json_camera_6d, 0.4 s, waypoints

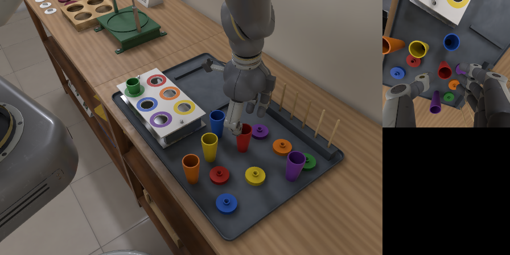R 130 -26 789, 10 63 77, 50 -70 51, 54, tips 0 -40 176, 30 38 178, 0 38 178, -30 37 178. Camera 690, -6 -68 -73
{"arm": {"position": [0.130, -0.026, 0.789], "rotation": [-0.860, -0.338, 0.382, 0.501, -0.701, 0.507], "gripper": 0.054, "thumb": [0.000, -0.040, 0.176], "index": [0.030, 0.038, 0.178], "middle": [0.000, 0.038, 0.178], "ring": [-0.030, 0.037, 0.178]}}

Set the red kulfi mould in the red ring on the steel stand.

{"arm": {"position": [0.135, -0.021, 0.790], "rotation": [-0.859, -0.332, 0.389, 0.501, -0.700, 0.509], "gripper": 0.055, "thumb": [0.000, -0.040, 0.176], "index": [0.030, 0.037, 0.179], "middle": [0.000, 0.038, 0.178], "ring": [-0.030, 0.037, 0.178]}}
